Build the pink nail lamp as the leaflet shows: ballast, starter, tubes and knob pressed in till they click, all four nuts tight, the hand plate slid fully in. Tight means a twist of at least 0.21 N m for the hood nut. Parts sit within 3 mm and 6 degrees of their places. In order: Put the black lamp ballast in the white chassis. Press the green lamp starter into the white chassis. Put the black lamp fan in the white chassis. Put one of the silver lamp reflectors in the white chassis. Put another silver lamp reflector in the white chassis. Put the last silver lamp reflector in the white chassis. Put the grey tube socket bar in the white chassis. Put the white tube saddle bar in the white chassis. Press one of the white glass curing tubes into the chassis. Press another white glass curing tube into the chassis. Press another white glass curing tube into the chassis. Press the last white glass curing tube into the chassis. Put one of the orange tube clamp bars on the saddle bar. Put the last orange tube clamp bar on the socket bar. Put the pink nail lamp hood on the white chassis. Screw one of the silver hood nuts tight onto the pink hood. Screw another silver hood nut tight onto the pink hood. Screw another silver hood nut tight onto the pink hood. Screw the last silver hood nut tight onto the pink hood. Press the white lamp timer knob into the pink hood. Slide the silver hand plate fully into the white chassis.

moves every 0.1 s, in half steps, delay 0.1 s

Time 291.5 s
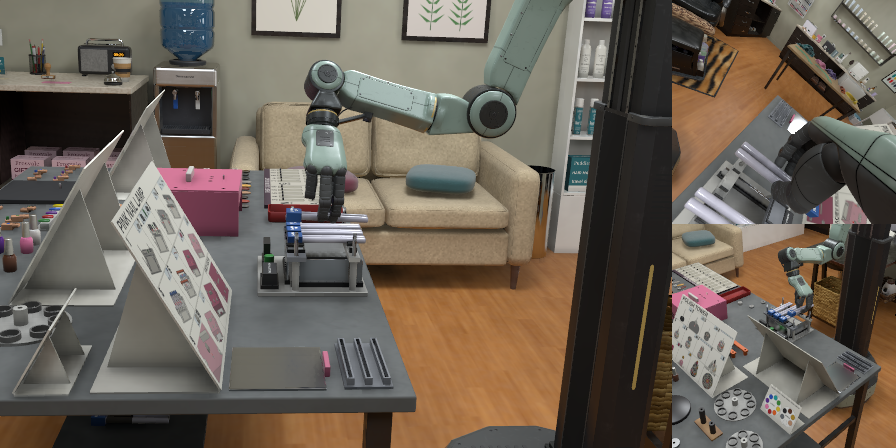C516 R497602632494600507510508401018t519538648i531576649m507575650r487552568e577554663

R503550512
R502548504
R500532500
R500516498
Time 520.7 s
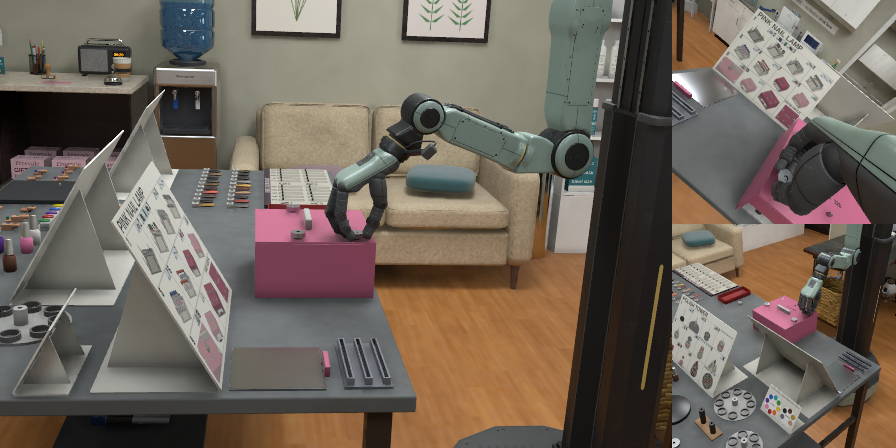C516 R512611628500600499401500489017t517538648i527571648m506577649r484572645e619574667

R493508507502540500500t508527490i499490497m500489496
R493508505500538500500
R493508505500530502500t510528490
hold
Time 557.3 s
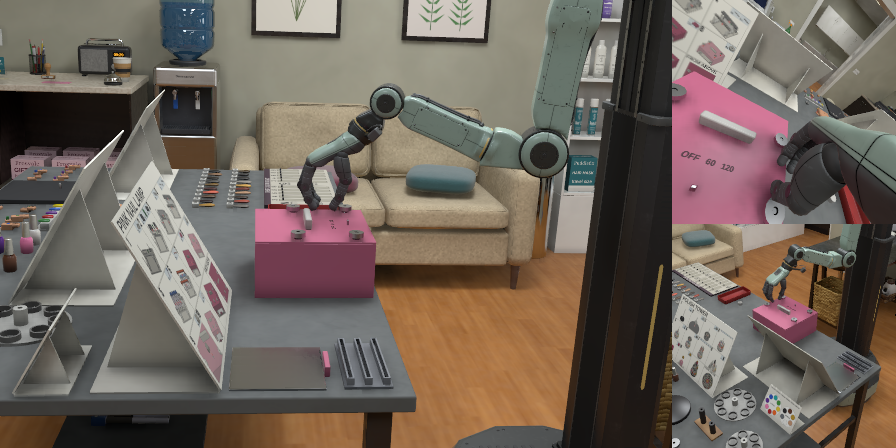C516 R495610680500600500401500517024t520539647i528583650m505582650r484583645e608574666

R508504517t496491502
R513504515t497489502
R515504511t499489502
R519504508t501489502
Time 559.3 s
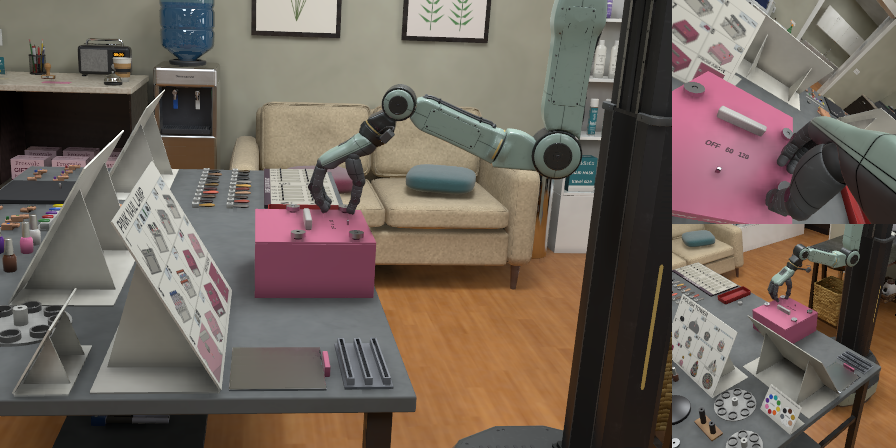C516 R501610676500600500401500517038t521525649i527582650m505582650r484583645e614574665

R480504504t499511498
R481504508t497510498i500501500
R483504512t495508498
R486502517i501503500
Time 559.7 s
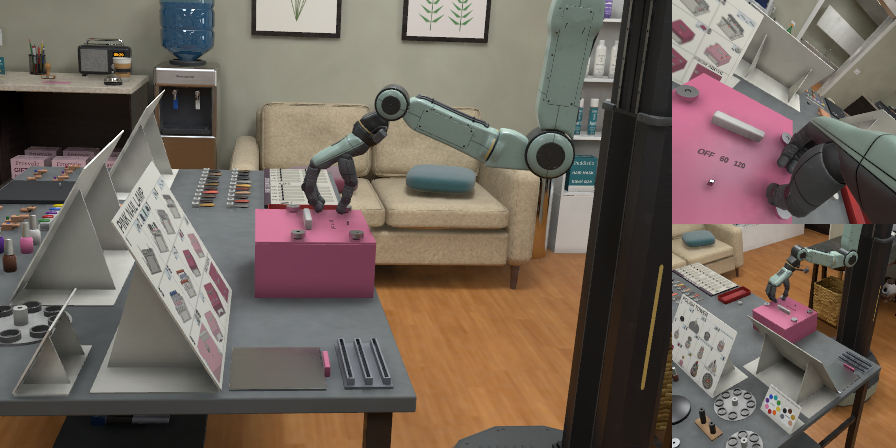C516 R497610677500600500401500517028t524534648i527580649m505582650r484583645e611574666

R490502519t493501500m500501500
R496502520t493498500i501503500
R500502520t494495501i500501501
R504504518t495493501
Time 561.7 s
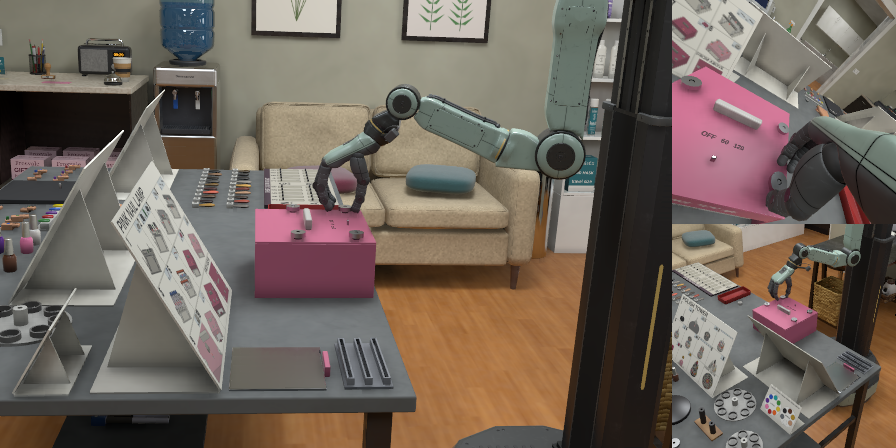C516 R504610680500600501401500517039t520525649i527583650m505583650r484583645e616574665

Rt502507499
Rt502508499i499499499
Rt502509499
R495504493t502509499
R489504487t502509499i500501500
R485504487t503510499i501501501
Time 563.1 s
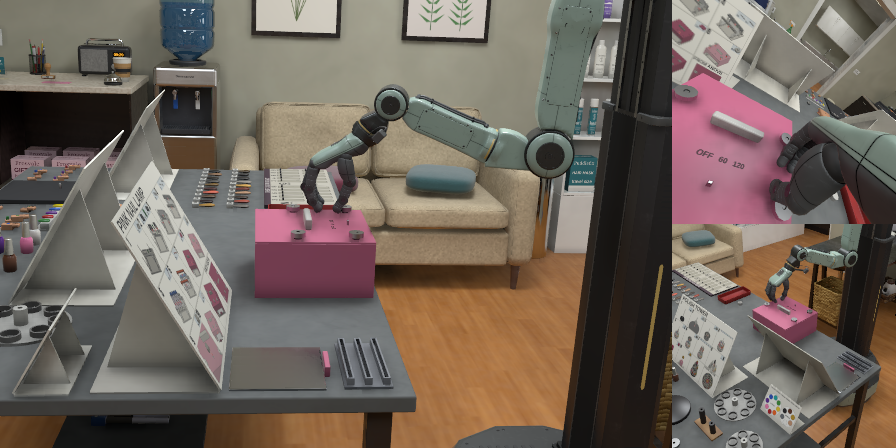C516 R497610677500600500401500517023t522540647i527580650m505583650r484583645e610574666

R492504515t497494501i500504500
R494504518t496492502i500503501
R500504520t495490502
R506504521t496490502
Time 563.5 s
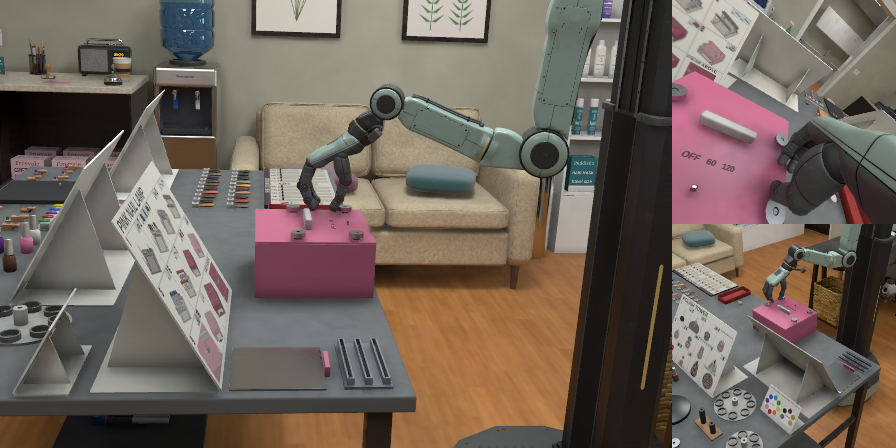C516 R495610680500600500401500517026t521537647i527584650m505583650r484583645e608574666

R510504517t496489501
R515504515t495487502i499500500
R519506514t494485502i500498500
R521506510t496483502
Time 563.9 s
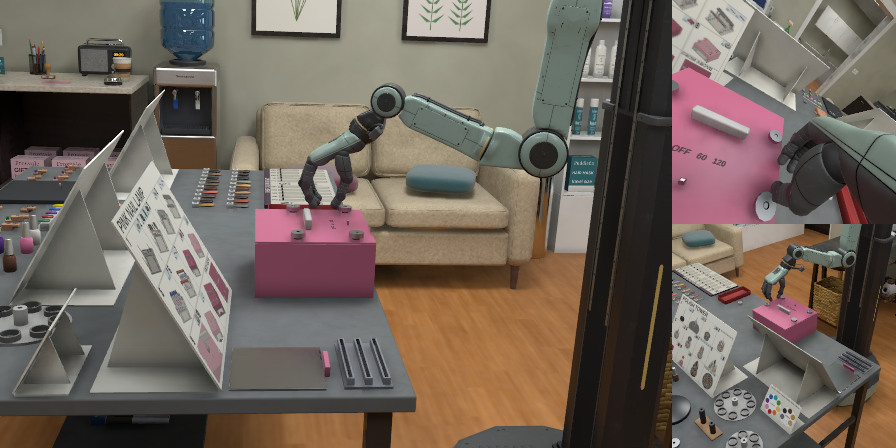C516 R496610684500600500402500517028t517536647i527585650m505583650r484583645e609574667

R522506504t500484502
R522506498t502484502
R518504496t505492501i500499499
R517504494t506496501
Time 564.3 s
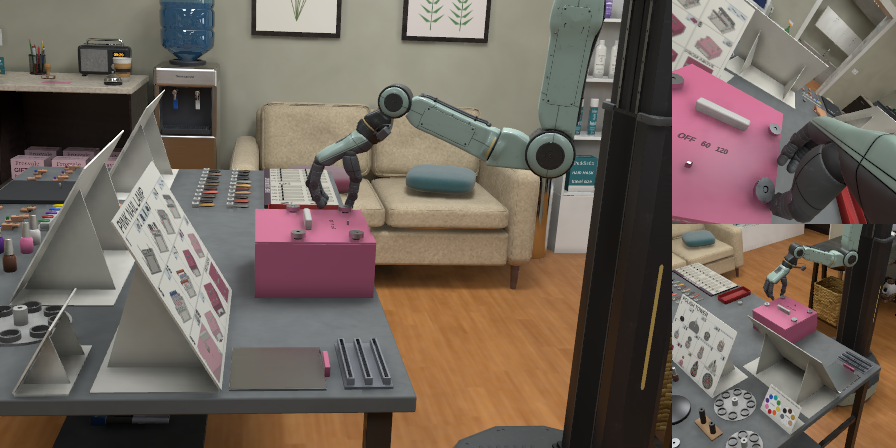C516 R500610685500600500401499517042t514522649i527584650m505583650r484583645e612574666

R515504491t505500500
R511504487t505502500
R510504485t504504500
R506504484t505505500
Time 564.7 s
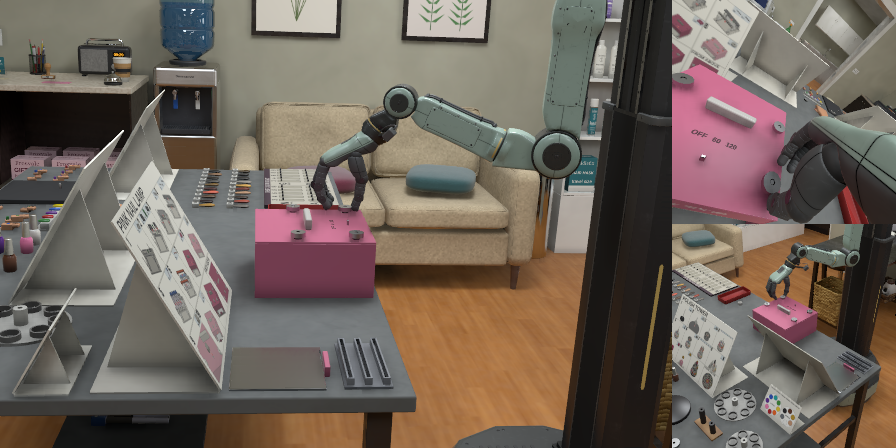C516 R503610682500600501401500517042t518522649i527583650m505583650r484583645e615574665

R504504484t504506500
R511506487t503506499
R519506492500496502500t503506499
R515506495500480502500t503504500
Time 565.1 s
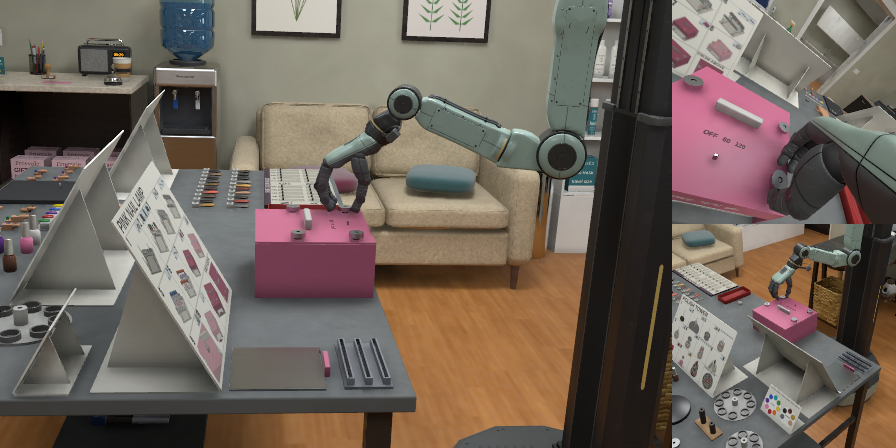C516 R505610680500600501401500516035t520529648i527583650m505583650r484583645e617574665

R506506499500462500500
R500506500500452498500t500499501
R500506502500448498500t498497501i500500501
R502506502498444500500t496496501
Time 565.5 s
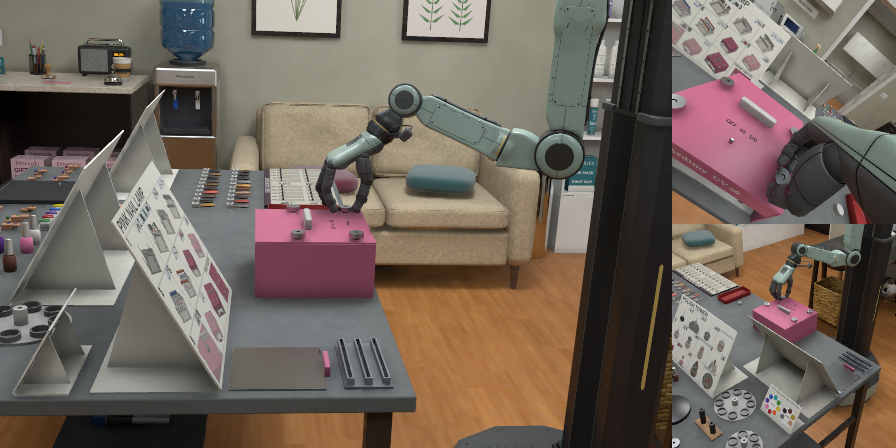C516 R506610679500600501401500487030t524533648i527583649m505583650r484583645e617574665

R502506502498442500500t496499500m500498500r500499500
R502508502500438498500t497504500i500496500m500495500r500495500
R500508500500438498500i500493500
R500506500500462498500t499499500m500495500r500495500
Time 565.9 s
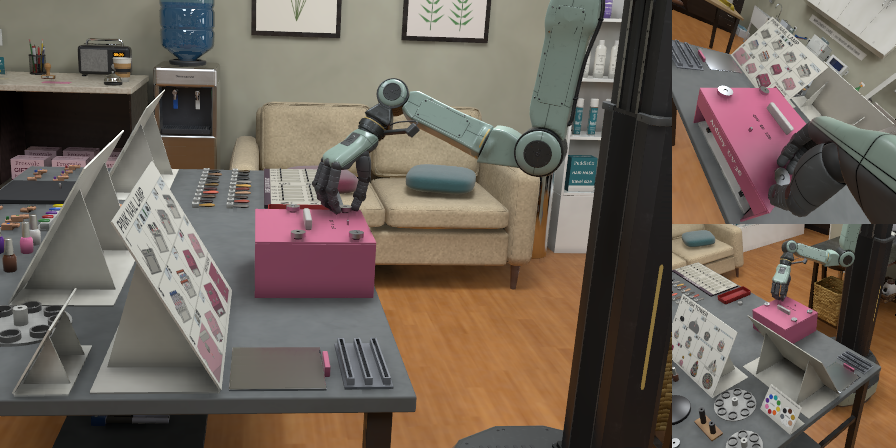C516 R506610679499600500417500445028t521533649i527581650m505579650r484580645e608574668

R500508502t498500500m500498500r500495500
R500508502500514500500t499512497i500494498m500498499r500495500
R502508502500530500500t501524493i499488496m500496498
R502508500500536498500t503532489i499485494m501493497
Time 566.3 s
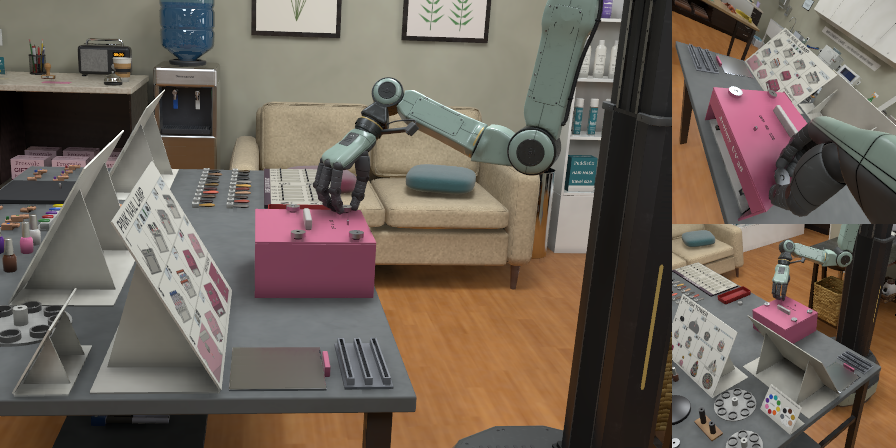C516 R506610679500600500418500442022t519534648i527576650m505576649r484574645e605574670

R498506500500538500500t505528490i499484494
R498506500502538500500t507528490i499483494m501493497r500499500
R498506500502538500500
R498506502500538500500t509528491i499484495
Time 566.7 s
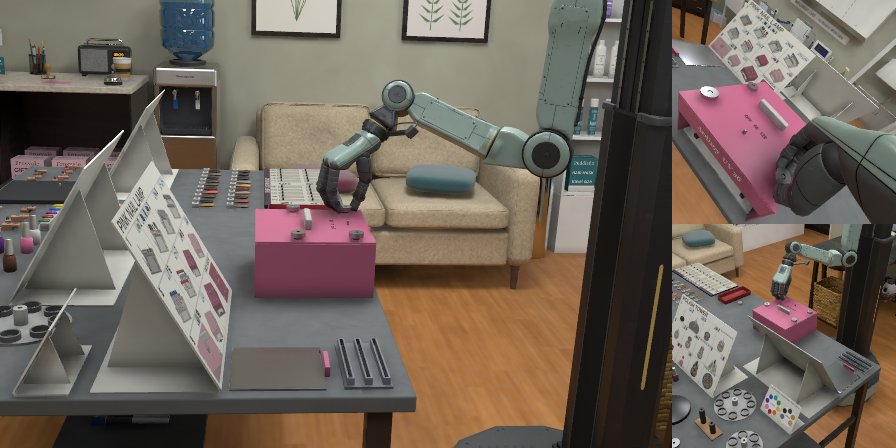C516 R507611679500600500405500467019t515537648i527575649m506576649r484573645e611574667

R498506502500540500500t510527491i499485496m500493498
R498506502502540502500t511526492i499486496
R498506502502538502500t511525492i499487496
R498506502500538500500t511523493i499489496
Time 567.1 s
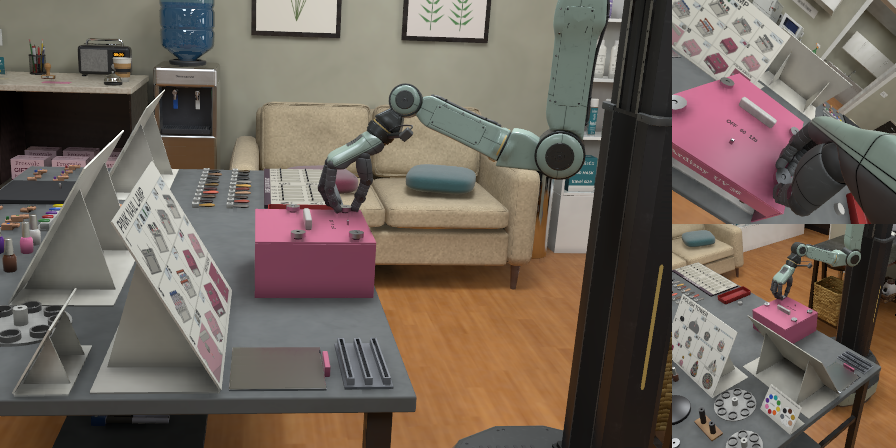C516 R507610679500600500400500496020t515536648i528575650m506576649r484572645e617574665

R498506502500538500500t512522494m500493498
R498506504502524500500t510520494i499490497
Rt505518495i499492498m500493497
Rm500492497
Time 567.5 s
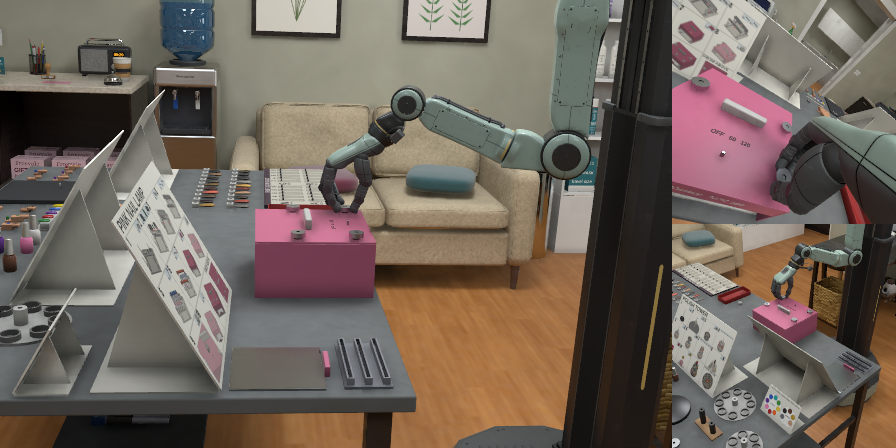C516 R506610678500600500401500516019t520537648i528574649m505577650r484572645e619574665

hold
Rt504513496i499494498m500494498
Rt501504499i500498499m500498499
Rt500499500i500501500m500501500
Rr500501500
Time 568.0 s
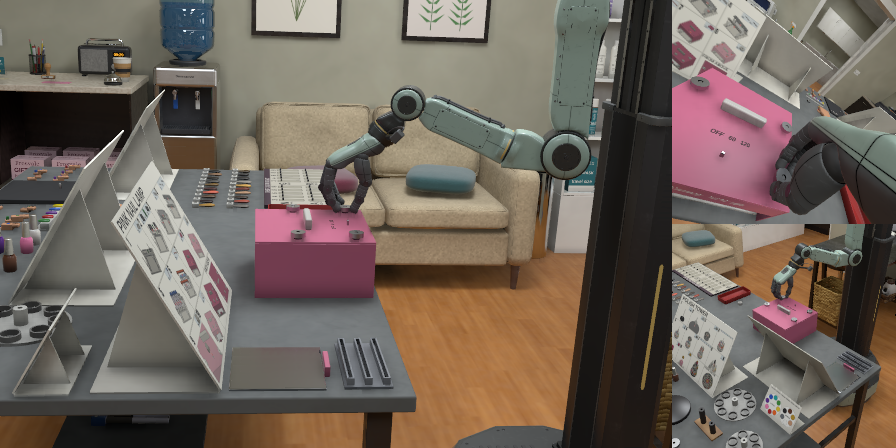C516 R506610678500600500401500516019t521537648i528574649m505577650r484572645e619574665

Rt499499500i500501500m500501500r500502500
Rt499499500m500502500
Rt499497500i500503500m500504500r500504500
Rt499497500m500502500
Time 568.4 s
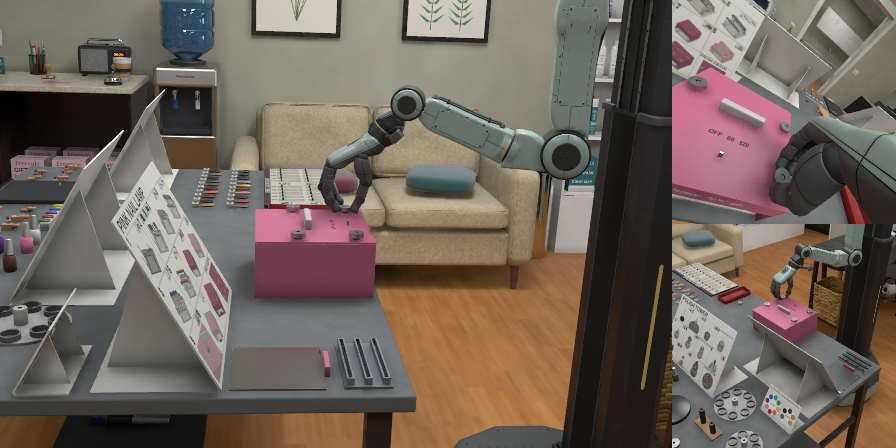C516 R506610679500600500401500517023t521535648i528576650m505579650r484574645e619574665

Rt499497500i500503500
Rt498497500
hold
Rt498497500i499502500
R502506500500496500500t498497501
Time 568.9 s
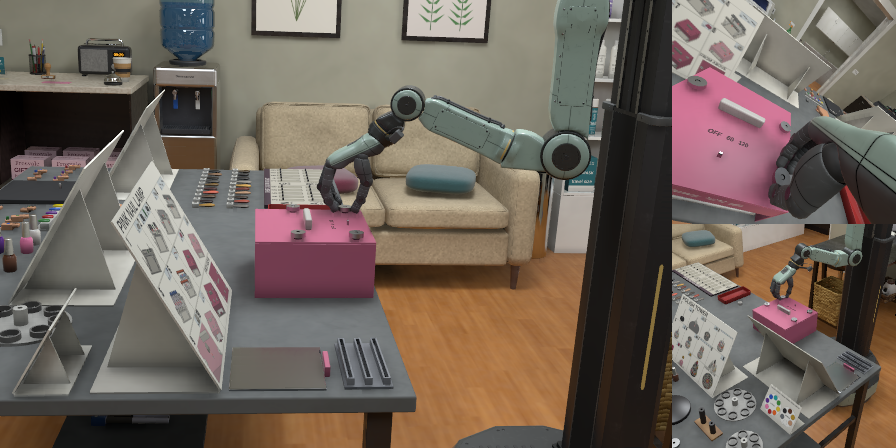C516 R506611679500600500401499517027t521533648i528578649m505580650r484577645e619574665

R502506500500478500500m501500500
R502506502500458498500t498499501r500504500
R502506504500448498500t499503500i500498500m500498500
R502506502500444500500t500511498i500494499m500496499r500498500
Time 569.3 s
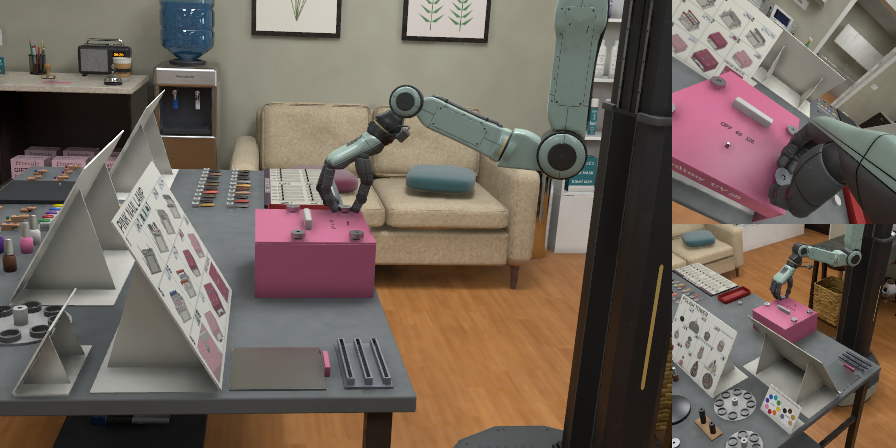C516 R506611679500600500400500495027t521533648i527580649m506580650r484579645e618574665

R500506502500440500500t500521494i500488497m500493498
R498506504500442500500t500525491i500486496m500493497r500496500
R496504504500464500500
R496504504500490500500t497524492i499487497m501492498r500497500
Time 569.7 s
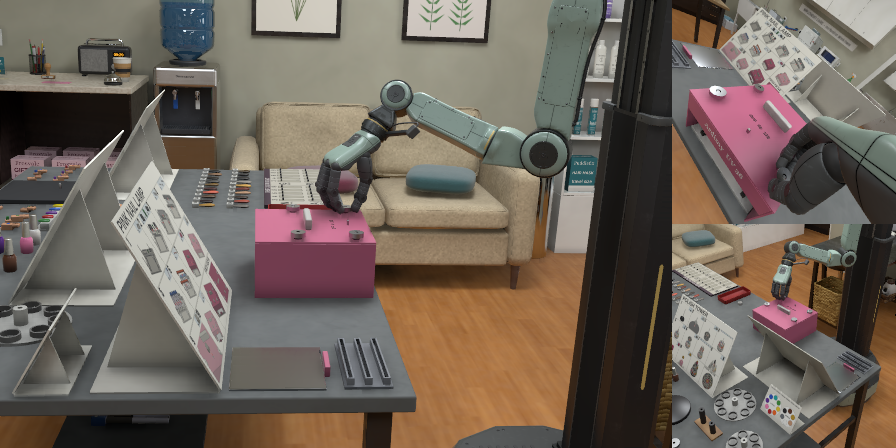C516 R507611679500600500411500455018t526539647i528575648m505576648r484576645e610574667

R496504502500512500500t495523492i499487496m501493498
R496504502500526500500
R496504504502532500500
R495504506502534500500
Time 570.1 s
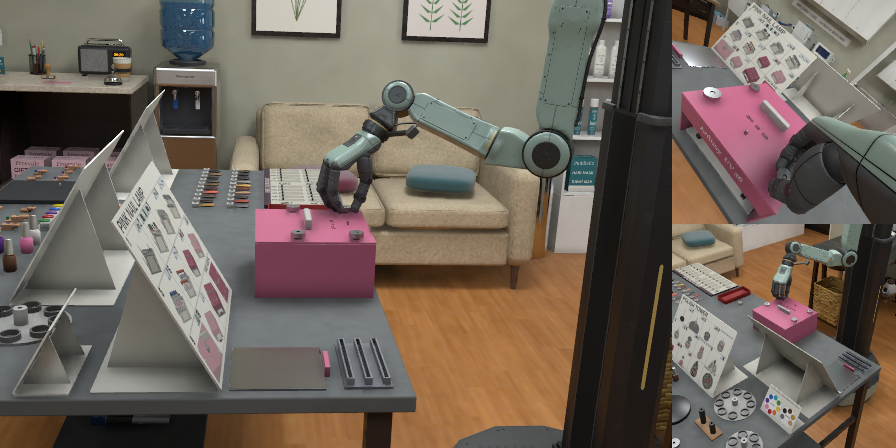C516 R507611678500600500406500466016t524539647i528574649m505576649r484573645e611574667

R495504506500536500500
R495504508500536502500
R495504508502534502500t499525491i499488497m501489497r500499500
R495504510502536500500
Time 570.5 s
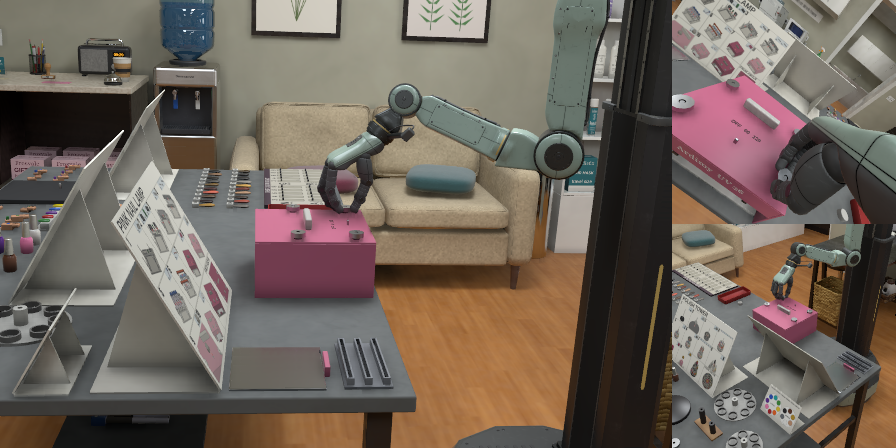C516 R507611678500600499400500491016t520539647i528572648m505578649r484573645e616574665

R495504512502536500500
R497504512502534500500t503526490i499490496r500499500
R499504512502522500500t504525491i499492497
R499504512
